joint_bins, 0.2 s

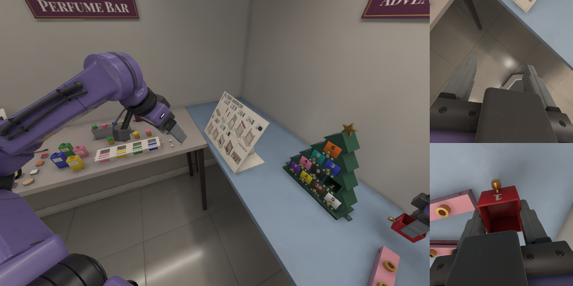R joints 115 57 53 71 -43 -96 -21, 570 -459 957, 0 0 -100, 85 -53 0, 53. L joints 155 77 63 120 -38 -110 64, 439 299 1199, 45 -12 -88, -25 -97 0, 72. Torso joints 740. Base. Camera 130 33 1468, 72 30 -62, 38 -93 0

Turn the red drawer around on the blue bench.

123 127 132 126 126 128 86 137 128 128 128 128 128 128 128 196 128 128 128 128
